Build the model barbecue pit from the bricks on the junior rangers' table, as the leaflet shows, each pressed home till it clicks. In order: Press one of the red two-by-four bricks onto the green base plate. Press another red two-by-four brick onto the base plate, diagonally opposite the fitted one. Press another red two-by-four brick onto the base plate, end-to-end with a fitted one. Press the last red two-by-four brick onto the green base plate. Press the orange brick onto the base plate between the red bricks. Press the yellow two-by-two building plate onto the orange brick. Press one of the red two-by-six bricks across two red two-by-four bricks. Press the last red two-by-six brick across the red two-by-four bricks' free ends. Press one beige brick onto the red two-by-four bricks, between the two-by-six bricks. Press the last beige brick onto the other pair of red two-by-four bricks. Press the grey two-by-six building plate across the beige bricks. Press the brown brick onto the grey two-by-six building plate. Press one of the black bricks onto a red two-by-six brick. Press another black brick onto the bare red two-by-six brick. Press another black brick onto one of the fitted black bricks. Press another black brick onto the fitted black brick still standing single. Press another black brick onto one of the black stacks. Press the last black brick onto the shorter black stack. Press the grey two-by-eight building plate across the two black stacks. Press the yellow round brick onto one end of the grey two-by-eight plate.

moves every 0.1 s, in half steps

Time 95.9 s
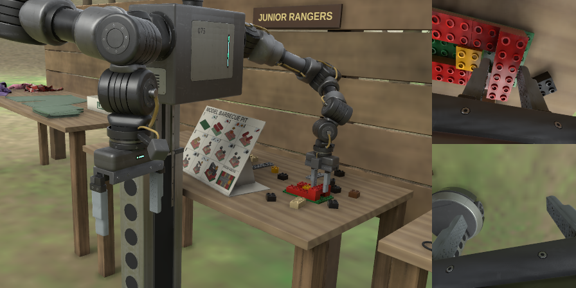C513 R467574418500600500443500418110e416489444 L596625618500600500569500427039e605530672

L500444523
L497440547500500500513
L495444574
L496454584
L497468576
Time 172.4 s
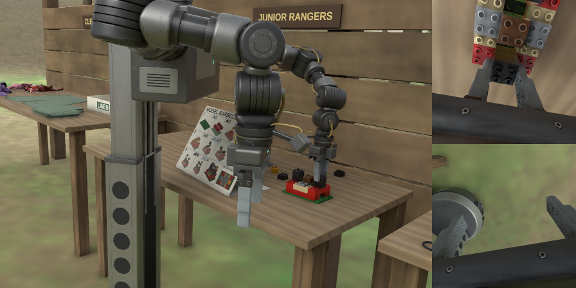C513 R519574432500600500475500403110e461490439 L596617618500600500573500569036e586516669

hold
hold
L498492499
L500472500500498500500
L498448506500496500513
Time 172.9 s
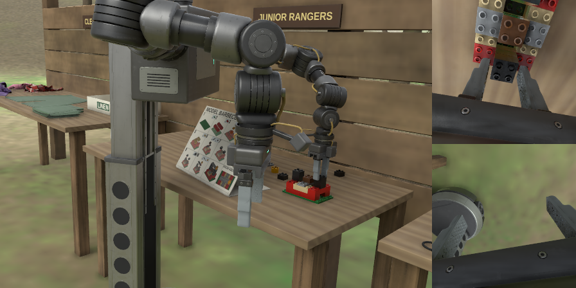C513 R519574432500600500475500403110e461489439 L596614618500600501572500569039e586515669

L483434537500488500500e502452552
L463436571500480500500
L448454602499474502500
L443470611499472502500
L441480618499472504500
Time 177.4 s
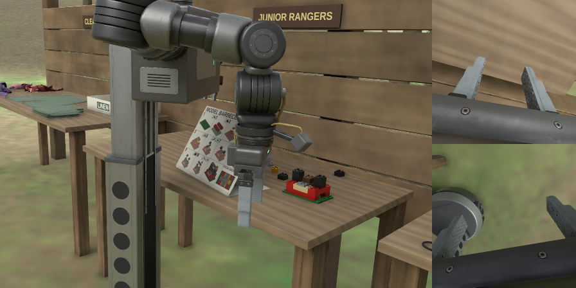C513 R519574432500600500474500403110e461490439 L490573815491600497424496565052e495491754

L419462485506518485500
L402450480507522481500
L390444477508524479500
L390446477508524479500
L392448477510524480500
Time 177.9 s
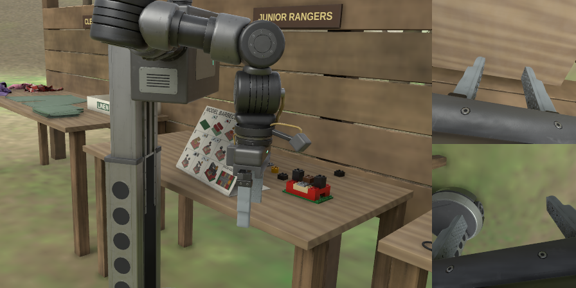C513 R519574432500600500475500403110e461490439 L467562810506600503437501578052e463478748

L395450480512524481500
L407456482511520482500
L427464485508516488500
L459480490504510493500
L484492497
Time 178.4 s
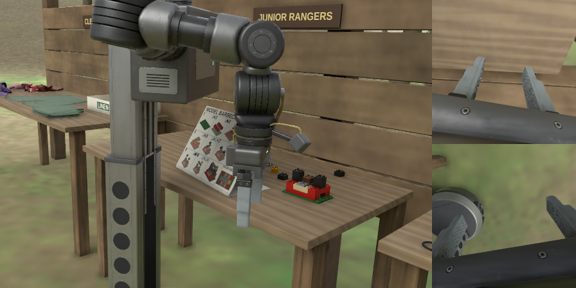C513 R518574432500600500475500403110e461490439 L449553807517598509448501586052e446472738

hold
hold
hold
L510522488499516498500
L522548475497534497500
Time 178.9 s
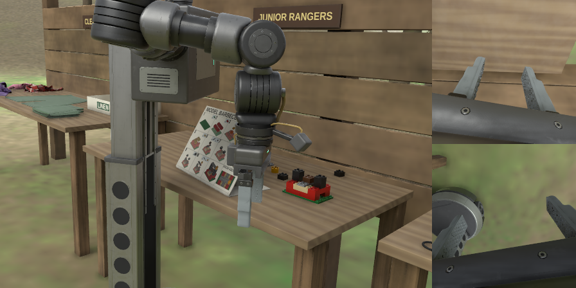C513 R519574432500600500475500403110e461490439 L450556806519598507453502588052e445472738

L536580461495556494500
L545598453495570494500
L547608447496578493500
L547610445496580491500
L546610442497580489500
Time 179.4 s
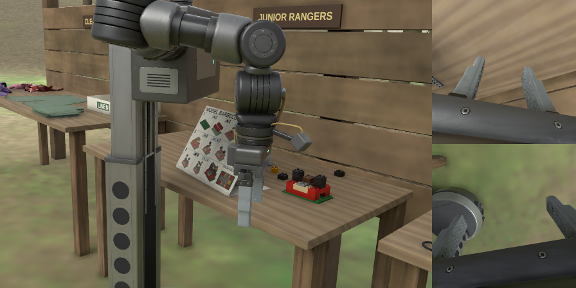C513 R519574432500600500475500403110e461490439 L461579794524597491510507599052e446481740

L548610443499580489500
L551606440499580489500
L554602434499580487500
L560588430500578485500
L566578423502578486500
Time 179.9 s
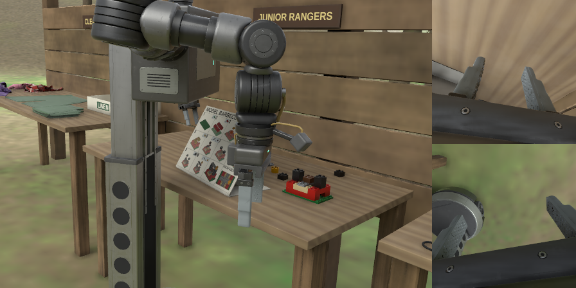C513 R519574433500600500475500403110e461490439 L474603779523594475569503573052e453493745

L572562415503578484500
L577550408503578484500
L582534403503578482500e533502514
L584522404505578483500e542494514
L584510404506578481500e544488515
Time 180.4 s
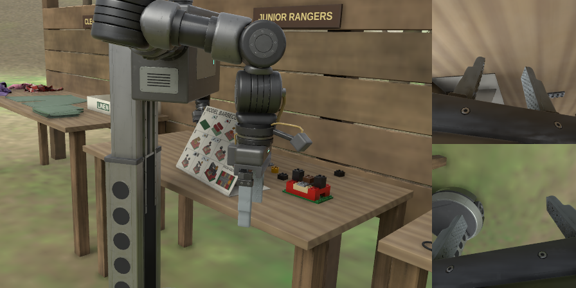C513 R519574432500600500475500403110e461490439 L493613758516592465598489517052e461495749

L585504402506578481500e554488516
L587502402506578479500
L587502402508578479500
L588504405509578477500e587492517
L586504404509576477500e585500514
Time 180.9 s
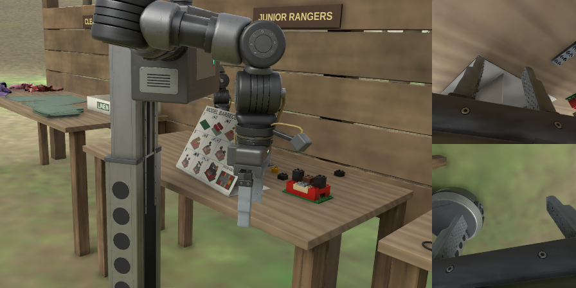C513 R519574432500600500475500403110e461490439 L513614735508593463585474454052e476492753

L586504404509576476500
L588502405510576474500
L587504407510574474500e604512501
L590504405512574474500e612516495
L588504403512574472500
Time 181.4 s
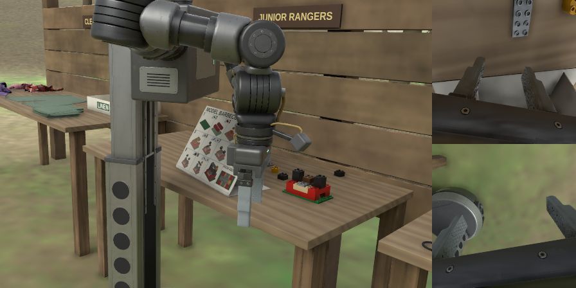C513 R519574432500600500475500403110e461490439 L534615713506594467536468413052e499495754

L590504405512574472500
L587504407513574470500
L589504407515572471500
L590502405515572469500
L592502404518572468500
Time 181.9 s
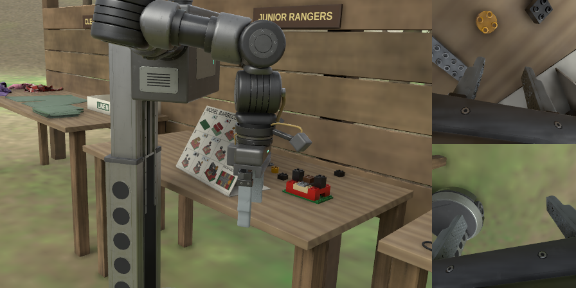C513 R519574432500600500475500403110e461490439 L555615691511596474473477406052e524503749

L592504406518570468500
L589508409518568468500
L571518427514558473500
L550528450510544478500
L524524476506524487500e534516475
